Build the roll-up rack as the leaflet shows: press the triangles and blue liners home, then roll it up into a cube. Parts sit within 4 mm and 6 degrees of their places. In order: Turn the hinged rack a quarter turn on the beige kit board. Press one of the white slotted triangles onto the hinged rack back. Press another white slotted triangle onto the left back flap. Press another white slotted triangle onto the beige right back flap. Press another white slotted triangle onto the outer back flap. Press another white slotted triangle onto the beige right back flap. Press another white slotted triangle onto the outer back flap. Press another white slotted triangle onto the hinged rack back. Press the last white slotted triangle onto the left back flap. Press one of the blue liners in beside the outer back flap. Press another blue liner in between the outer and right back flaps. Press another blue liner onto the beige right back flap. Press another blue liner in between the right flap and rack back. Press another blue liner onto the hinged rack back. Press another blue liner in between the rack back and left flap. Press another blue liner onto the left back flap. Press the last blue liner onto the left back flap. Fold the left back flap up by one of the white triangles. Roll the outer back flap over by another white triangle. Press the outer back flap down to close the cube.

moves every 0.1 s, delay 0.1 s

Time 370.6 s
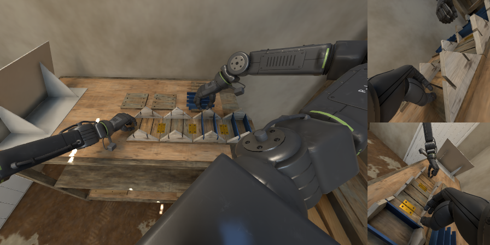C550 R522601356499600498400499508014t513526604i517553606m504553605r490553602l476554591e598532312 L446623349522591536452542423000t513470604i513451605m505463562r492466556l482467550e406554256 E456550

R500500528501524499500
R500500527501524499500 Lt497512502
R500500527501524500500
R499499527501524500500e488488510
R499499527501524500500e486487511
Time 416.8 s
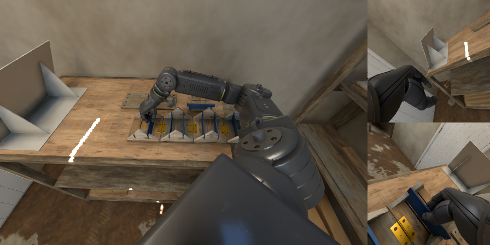C550 R467615350504600499402503479000t513535604i517549605m503546605r490543602l477544591e559579341 L369584241488597523546526415012t512478604i512443605m505463562r492466556l482467550e410561142 E456550

R499501500
R500503500t499510496i500493497
R501506500500500503500
R502507499500500506500
R502508499500500506500
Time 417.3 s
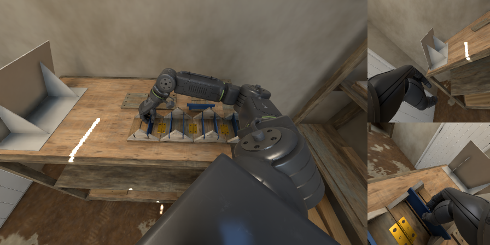C550 R466616350502600499402502479000t513535604i518548604m503546604r490542602l477544591e559580341 L369584241488597523546526415012t512478604i512443605m505463562r492466556l482467550e410561142 E456550

R502508500500500505500
R501507500
R501506500
R501505499
R501504499
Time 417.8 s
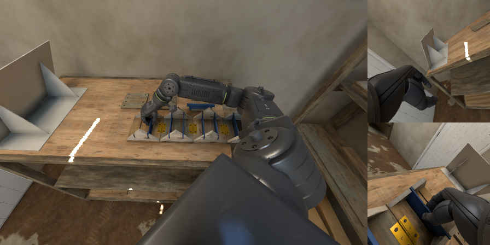C550 R466619350497600499402497479000t513535604i518548604m503546604r490542602l477544591e561581340 L369584241488597523546526415012t512478604i512443605m505463562r492466556l482467550e410561142 E456550

R501503499
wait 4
Rt501523489i499487495m501495498r500497499
Rt505537476i499479490m501490496r501495498
R501504500t507544465i499473485m501487494r501493497
R501508500i499473484m501487493r501493496
R501510499
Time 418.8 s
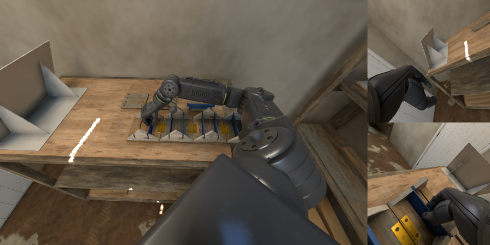C550 R466620350497600499402497479000t513537604i517548604m503545605r490542602l477544591e561581340 L369584241488597523546526415012t512478604i512443605m505463562r492466556l482467550e410561142 E456550

R501512499
R501512500m504487492
Rt508543463i499475486m503488493r502495498 L500500501
hold
hold
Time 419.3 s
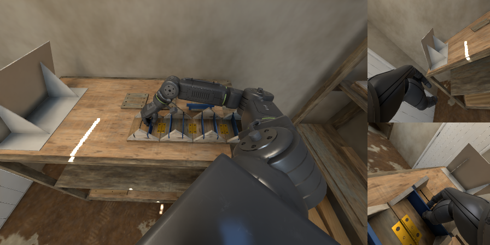C549 R466621350496600499402496479000t514537604i517547604m502544604r489541601l477544591e561582340 L368584241488597523546526415012t512478604i512443605m505463562r492466556l482467550e409561143 E456550

hold
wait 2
R501505498
R501501498t504535475i499480490m497489494r500496498
R501500498t501513494i500493497m499496498r500499499
Rt500499500i500500499m501500500r501500500l500501500
